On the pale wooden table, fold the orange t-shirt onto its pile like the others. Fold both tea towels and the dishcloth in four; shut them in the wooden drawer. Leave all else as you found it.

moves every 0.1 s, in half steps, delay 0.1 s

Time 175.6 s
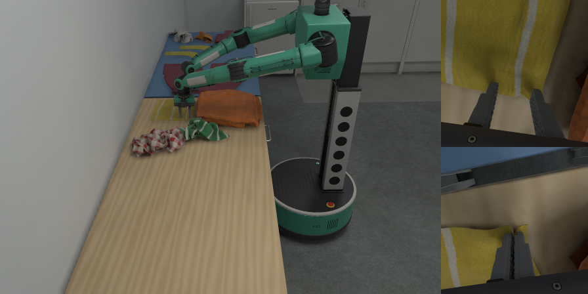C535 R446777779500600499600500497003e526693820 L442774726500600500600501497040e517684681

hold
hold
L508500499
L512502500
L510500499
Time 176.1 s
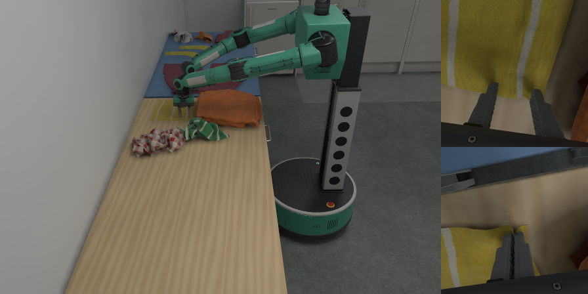C535 R446777779500600499600500497003e526693820 L442774727500600500600500498040e517685682

hold
L504498501
hold
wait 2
L504504499
L504512499
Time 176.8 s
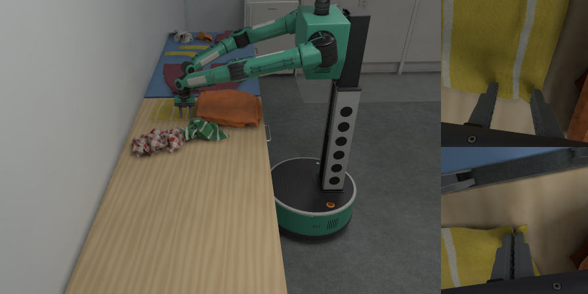C535 R446777779500600499600500497003e526693820 L443775727499600500600501497040e517684681

L502518498
L502516498
L504514499
hold
L504508499
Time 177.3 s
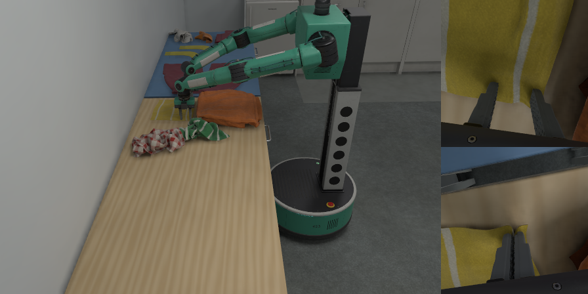C535 R446777779500600499600500497003e526693820 L442777727500600500600500498040e518687684

R504504501502500500500 L504506499
L504506499500500500500
R504506501500500500500 L504504499
hold
hold
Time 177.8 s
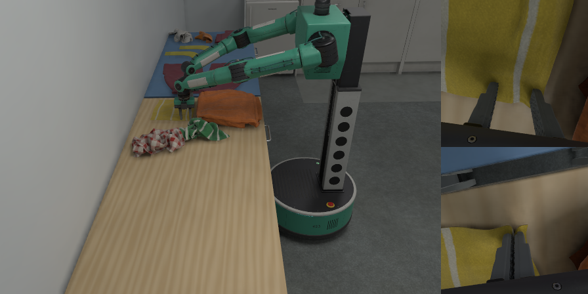C535 R446777779499600500600501498003e526693820 L443777727500600500600500498040e518687684

L504504499500500500494
hold
hold
hold
L504504499500502500495
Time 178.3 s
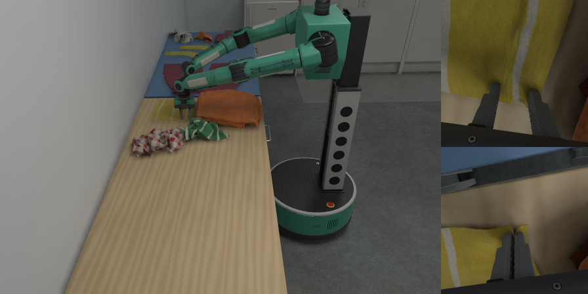C535 R446777779499600500600501498003e526693820 L442777727500600500600500498034e518687685

hold
L506502499
hold
L504504497500500500495
hold
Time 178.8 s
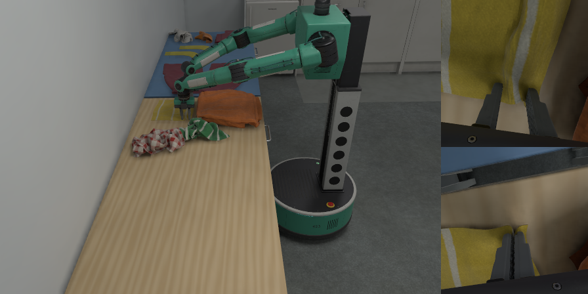C535 R446777779499600500600501498003e526693820 L442777727500600500600500497029e518687685

hold
hold
L506504497500500500494
hold
hold
hold
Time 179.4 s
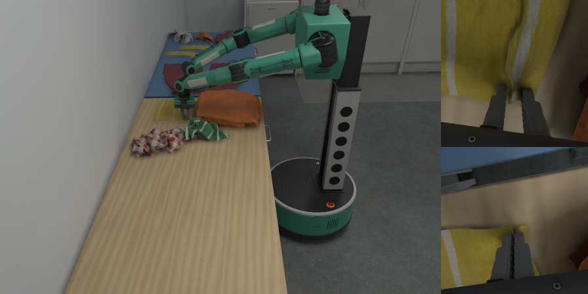C535 R446777779499600500600501498003e526693820 L442777727500600500600500497019e518687684

L506504499500500500495
hold
hold
hold
L504504499500500500496
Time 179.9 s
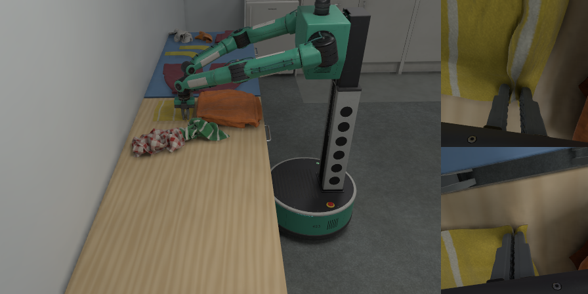C535 R446777779499600500600501498003e526693820 L443777727500600500600500497014e518687684

hold
hold
hold
L504504499500500500497
hold
hold
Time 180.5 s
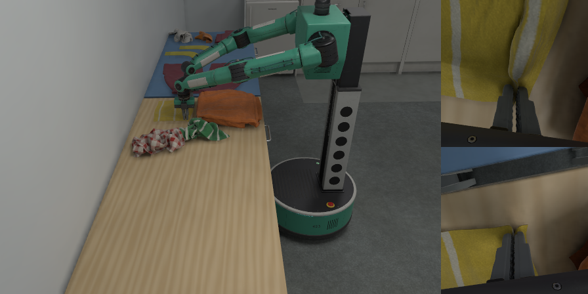C535 R446777779499600500600501498003e526693820 L442777727500600500600500497005e518687684

hold
L506502499500500500495
hold
L504504497
hold
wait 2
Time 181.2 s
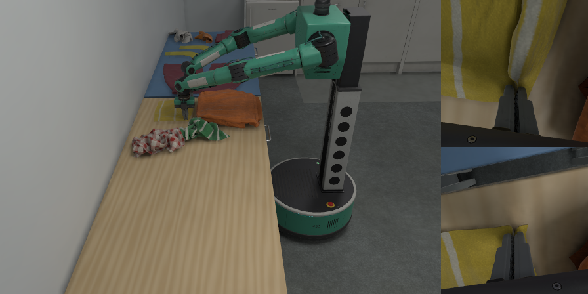C535 R446777779499600499600501498003e526693820 L442777727500600500600500497002e518687684

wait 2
R500488500 L506486497
R498468500 L508466497
R496440499 L508440497
R498424498 L508424499
R496416499 L506416499
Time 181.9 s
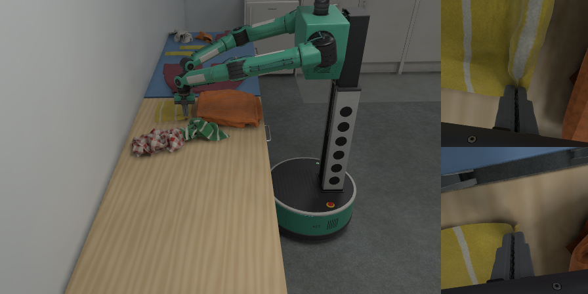C535 R445769779500600500600500497003e525690822 L443769727500600500600500497002e516681678

R496420499500500498500e490460499 L504418499
R496420499e490458499 L500420498500500500500
R496420499e490460499 L498422500
R498422500 L498422500
R500420500 L498420500
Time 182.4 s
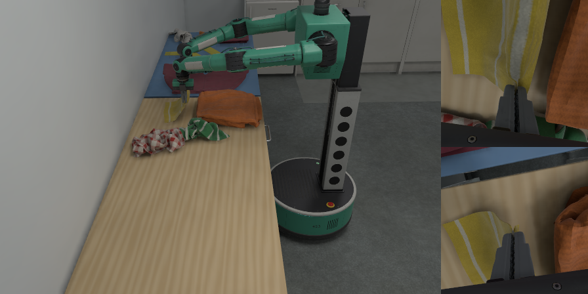C535 R443748779500600500600500497003e523679826 L443748727500600500600500497002e514668671

R500418498 L498420498
R500420498 L498422498
R502422496 L502420496
R505422495 L507420495
R511422491e496458498 L513422490
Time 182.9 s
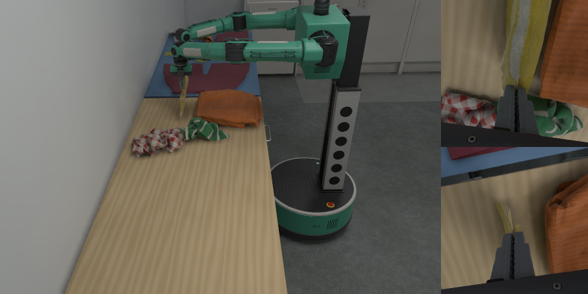C535 R443727779500600500600500497003e523670828 L442727727500600500600500497002e513656669

R520424486 L520426484
R529426482 L527428479
R535430478 L535432480
R539436477 L541436477e511458461
R546440476 L547440476e516456456
